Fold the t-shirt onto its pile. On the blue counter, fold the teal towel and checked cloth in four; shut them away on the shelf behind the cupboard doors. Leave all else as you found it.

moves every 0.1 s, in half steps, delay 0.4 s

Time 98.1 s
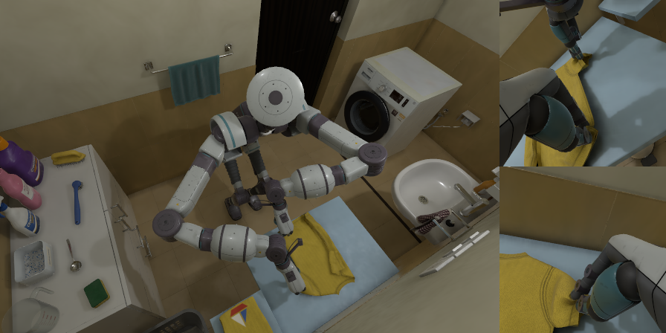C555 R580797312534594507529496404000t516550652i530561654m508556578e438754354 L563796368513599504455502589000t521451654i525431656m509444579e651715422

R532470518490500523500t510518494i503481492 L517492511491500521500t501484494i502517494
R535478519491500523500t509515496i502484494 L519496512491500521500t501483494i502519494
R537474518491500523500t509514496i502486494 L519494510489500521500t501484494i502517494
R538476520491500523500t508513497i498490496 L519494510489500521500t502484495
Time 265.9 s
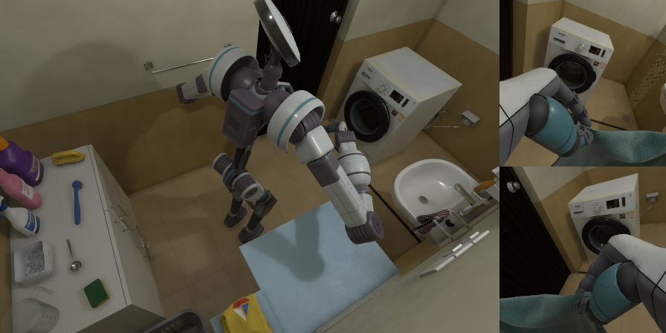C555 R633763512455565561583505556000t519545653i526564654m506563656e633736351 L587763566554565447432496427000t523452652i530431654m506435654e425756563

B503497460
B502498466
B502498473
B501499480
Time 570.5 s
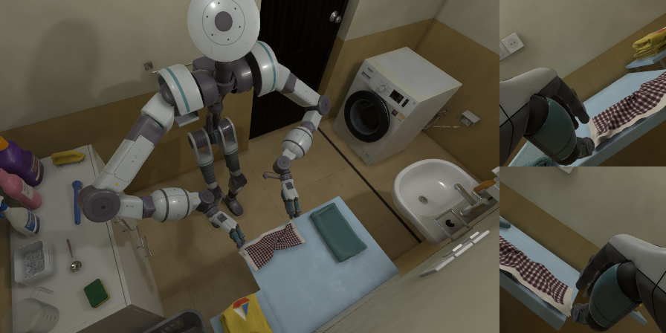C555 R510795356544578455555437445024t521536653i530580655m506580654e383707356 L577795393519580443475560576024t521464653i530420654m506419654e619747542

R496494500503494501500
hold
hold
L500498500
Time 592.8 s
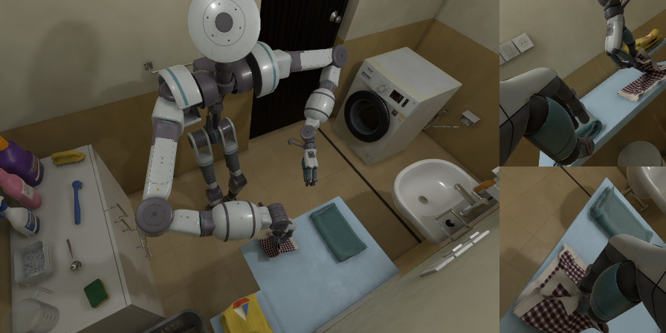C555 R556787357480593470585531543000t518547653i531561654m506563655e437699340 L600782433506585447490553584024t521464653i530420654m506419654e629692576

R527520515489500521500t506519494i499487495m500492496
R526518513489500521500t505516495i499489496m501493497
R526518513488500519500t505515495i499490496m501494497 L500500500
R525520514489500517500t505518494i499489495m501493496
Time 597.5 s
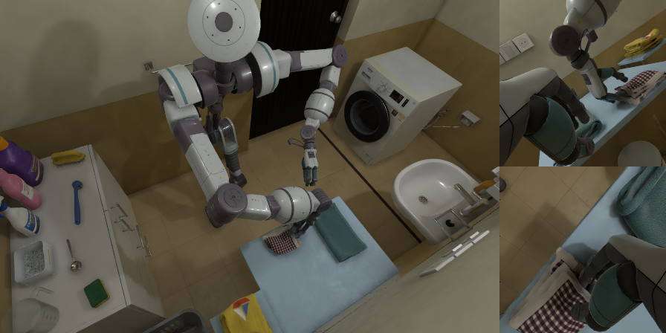C555 R576798368440560448555579527022t522536653i530579654m506579654e496701355 L600782433506585447490553584024t521464653i530420654m506419654e629692576

R516492509504500494500
R516490509504500494500
R516490509503500492500
R514488508503500492500
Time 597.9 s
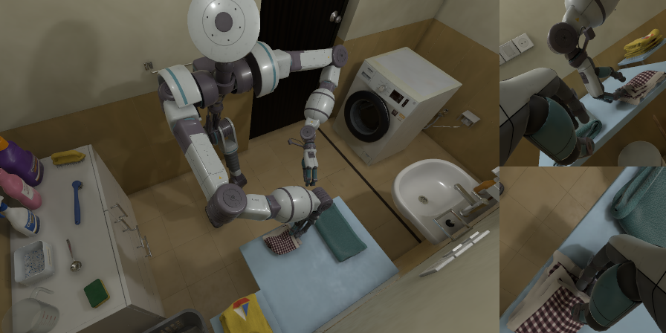C555 R578796369441563449558577528022t521537653i530580654m506580654e496701355 L600782433506585447490553584024t521464653i530420654m506419654e629692576

R514484508503500492500
R511478507507500489500
R507472508508500486500
R502468506509500484500
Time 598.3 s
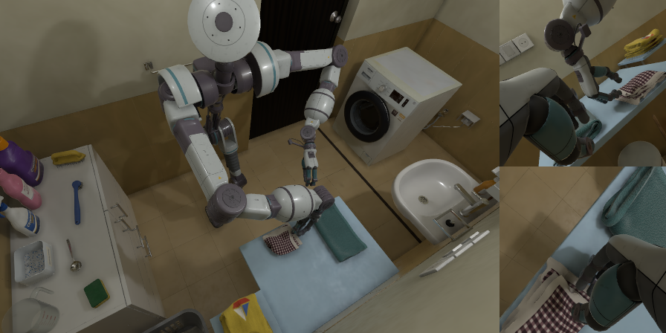C555 R581795371444567450561573530022t521537653i530580654m506580654e496700355 L600782433506585447490553584024t521464653i530420654m506419654e629692576

R500464506509500484500
R500464504509500484500e462484478
R500466504509500484500
R500478500
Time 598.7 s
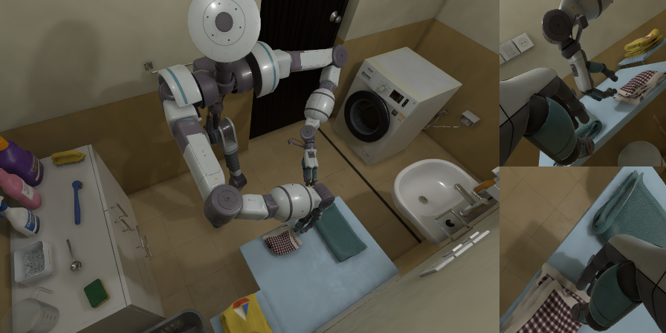C555 R583790373450573453567567533022t521537653i530580654m506580654e493699353 L600782433506585447490553584024t521464653i530420654m506419654e629692576

R500492500503500497500
hold
hold
R473496495497490503500t500498500i500502500m500502500
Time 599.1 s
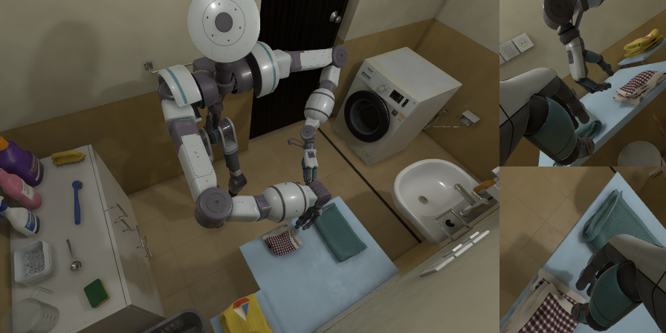C555 R584783374459581458574556537022t521537653i530580654m506580654e485697349 L600782433506585447490553584024t521464653i530420654m506419654e629692576

R445492491495482508500t500494500i500505500m500506500
R429490486495478510500t500491500i500508500m500508500
R427492489496476512500m500507500
R430494490496478512500e459476483
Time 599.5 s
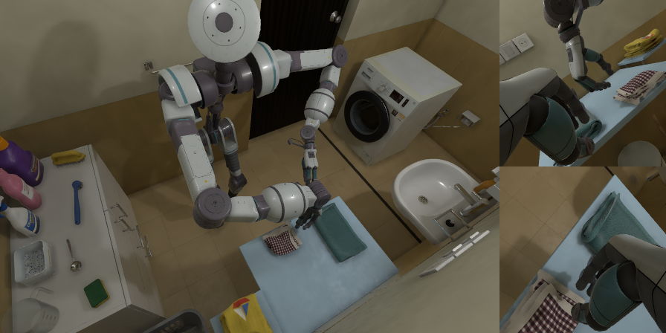C555 R583783374460581458574556538022t521537653i530580654m506580654e484697348 L600782433506585447490553584024t521464653i530420654m506419654e629692576

R432492489496478512500e462474484
R431492488496480512500e460476485
R431492488497480514500e459480488
R431490488497480514500e460480490
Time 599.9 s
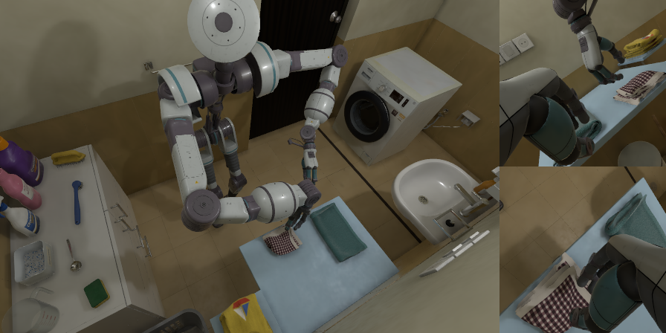C555 R569781371462577449563562547038t521529653i530587654m506588654e475693344 L600782433506585447490553584024t521464653i530420654m506419654e629692576

R431490488499480513500e458480490
R430494490499482513500e455482489
R431492488499482513500e456482491
R431490488499482513500e456482491
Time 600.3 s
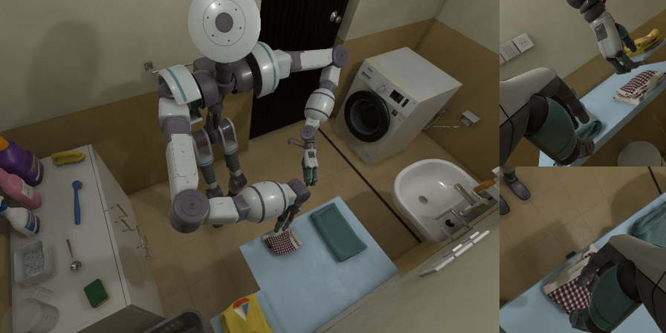C555 R555779368464572441550569553040t521528653i530588654m506588654e467689341 L600782433506585447490553584024t521464653i530420654m506419654e630692576

R429492488501484513500e454482492
R422498493503484514500
R418498497503484514500
R409506502506486515500
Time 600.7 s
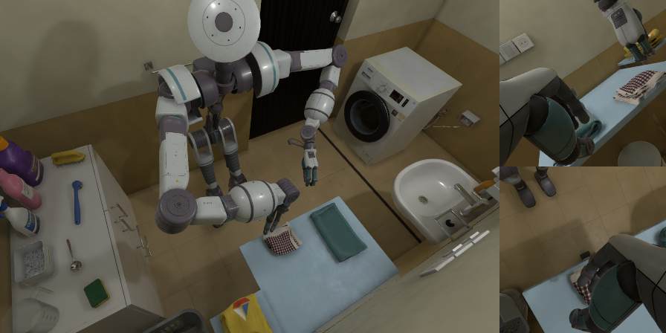C555 R541777365467568435536573558040t521528653i530588654m506588654e457685339 L600782433506585447490553584024t521464653i530420654m506419654e629692576

R404510506506486517500e438494500
R402512507508486516500e436494501
R403512509508488516500e434494501
R401514510510490515500e431500505
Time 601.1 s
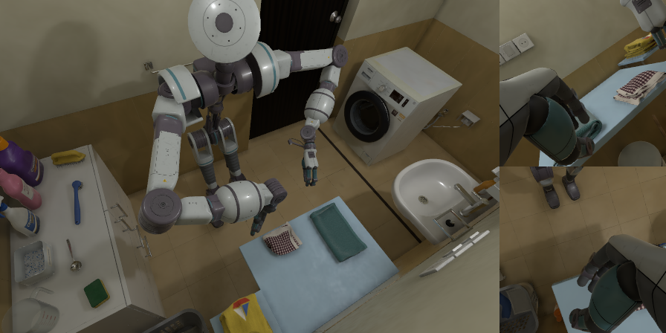C555 R525777363469566432521575563040t521528653i530588654m506588654e446682338 L600782433506585447490553584024t521464653i530420654m506419654e630692576

R404508506510492515500e430498507
R404510506510492515500e428498508
R403514509512494515500e430500512
R404512506511494513500e427498515
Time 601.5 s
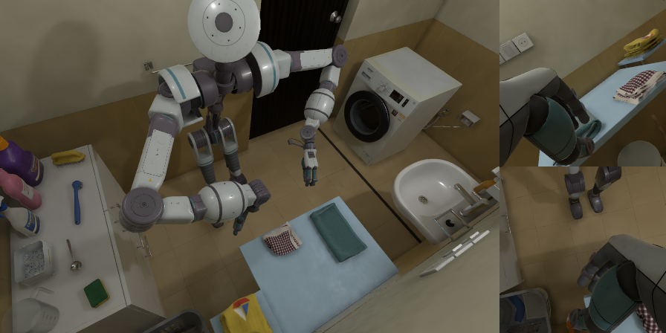C555 R504779365469567433507572569040t521528653i530588654m506588654e432681338 L600782433506585447490553584024t521464653i530420654m506419654e629692575

R404510506511496513500e427498517
R402512507512496515500
R404510506512498515500
R407510508512498515500
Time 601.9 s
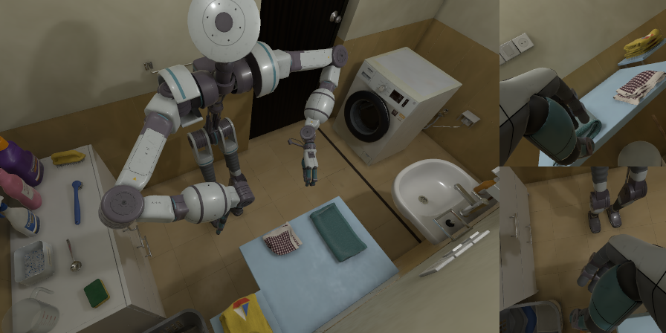C555 R484782366466569436496567574040t521528653i530588654m506588654e417681339 L600782433506585447490553584024t521464653i530420654m506419654e629692576

R414514511511500513500
R448510509507500508500
R481504505e493498505
R500500500501500502500
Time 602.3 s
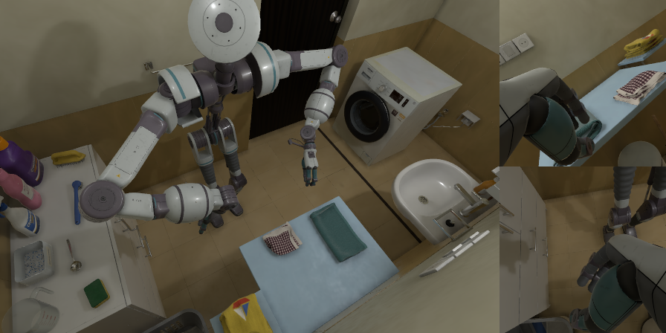C555 R464784367462571441487560579040t521528653i530588654m506588654e401681343 L600782433506585447490553584024t521464653i530420654m506419654e630692576

hold
hold
R466508513507498506500e471524515
R435518525513496512500e452530525
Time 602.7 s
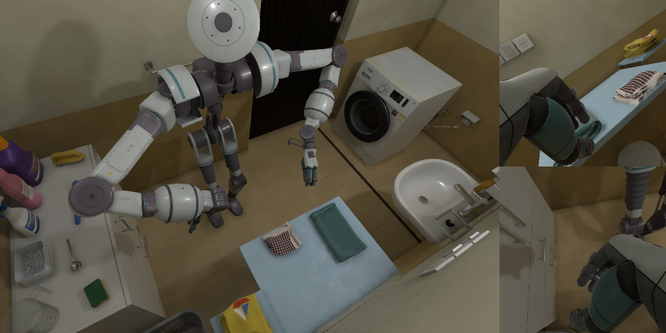C555 R454786369459571443484556582040t521528653i530588654m506588654e392682347 L600782433506585447490553584024t521464653i530420654m506419654e629692576

R417524534518494514500
R420522530518494514500
R420524532519496516500e451524529
R422524532519496516500e452526531
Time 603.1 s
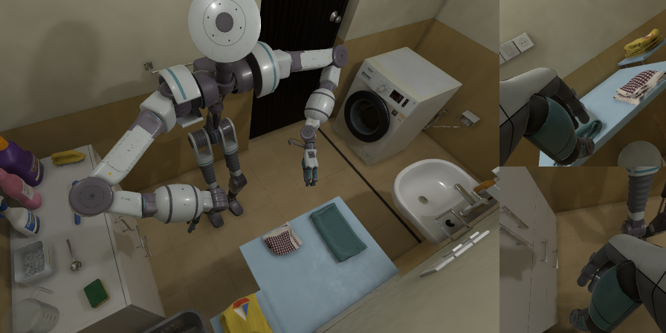C555 R451787370457572446482552583040t521528653i530588654m506588654e391683347 L600782433506585447490553584024t521464653i530420654m506419654e629692576

R421524530519496516500
R419524529518496514500
R420526530519498516500
R421524530519498516500
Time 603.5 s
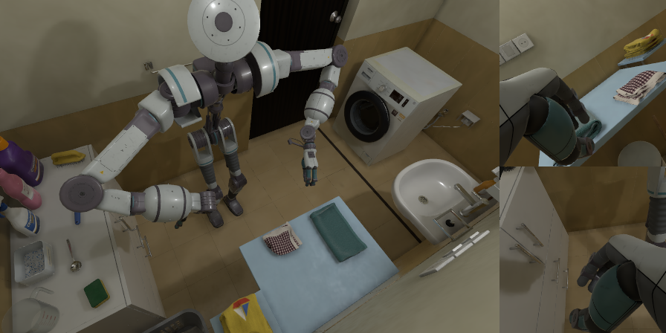C555 R434792377451574453474539588040t521528653i530588654m506588654e380687353 L600782433506585447490553584024t521464653i530420654m506419654e629692576

R423524529522496517500e469518525
R421524530522496517500
R420524530522496517500
R425522528519496516500
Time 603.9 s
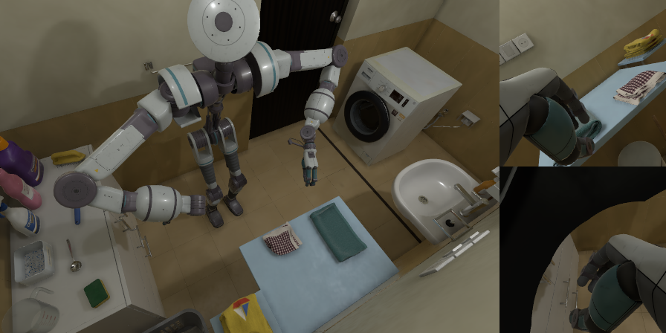C555 R417797383444574462468523592040t521528653i530588654m506588654e372690359 L600782433506585447490553584024t521464653i530420654m506419654e629692576

R453514518512498510500
hold
R502500499
R502500499
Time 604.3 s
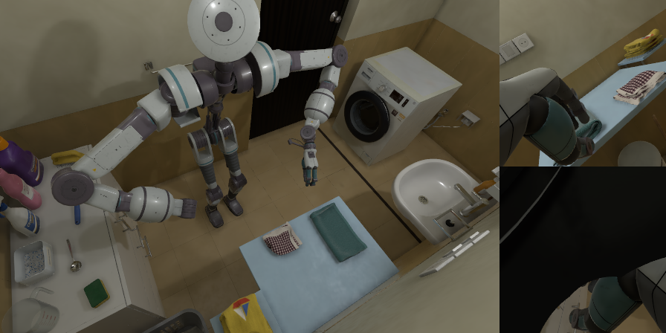C555 R400802389436572472464505593040t521528653i530588654m506588654e366693364 L600782433506585447490553584024t521464653i530420654m506419654e629692576

Rt500498500i500502500m500501500
R492506501t500495500i500505500m500505500
R486510503501498497500
R476516505e477506519
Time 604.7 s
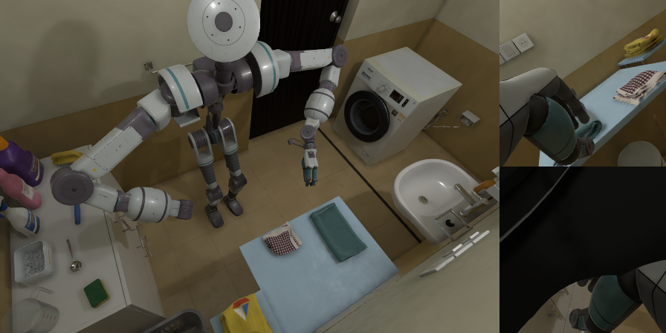C555 R396803391434570474463500593040t521528653i530588654m506588654e365694365 L600782433506585447490553584024t521464653i530420654m506419654e629692576

R471520507501498497500
R462524508500496496500
R464524507502496493500
R463526510502496495500
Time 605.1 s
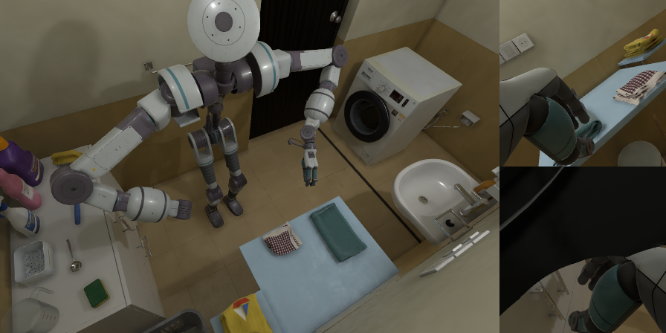C555 R395804391435571474462500593048t521524653i530592654m506593655e364694365 L600782433506585447490553584024t521464653i530420654m506419654e629692576

R462526508502496495500e475502524
R460526509502496495500
R459526509502496495500
R462526506502496495500
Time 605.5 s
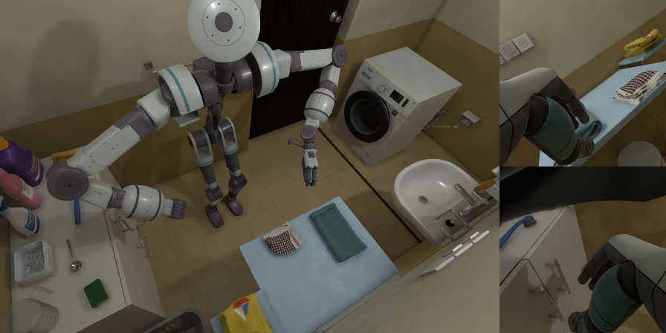C555 R387810392438573473461500592049t521523653i530593654m506593655e359694370 L600782433506585447490553584024t521464653i530420654m506419654e629692576

R462526508502496495500
R464524507502496495500
R467522508500496496500e484500519
R474518505500496496500
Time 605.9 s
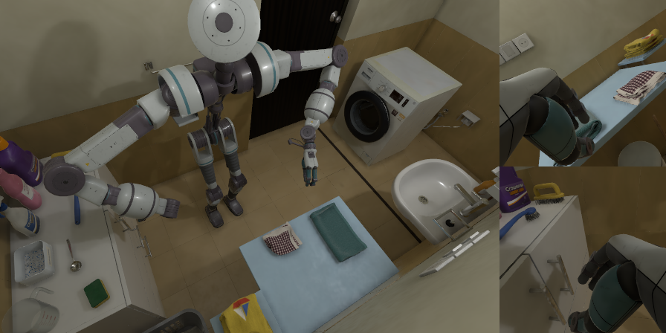C555 R379815394441576473458500591050t521523653i530593654m506593655e355694374 L600782433506585447490553584024t521464653i530420654m506419654e630692576

R481512505
R490506502
hold
hold
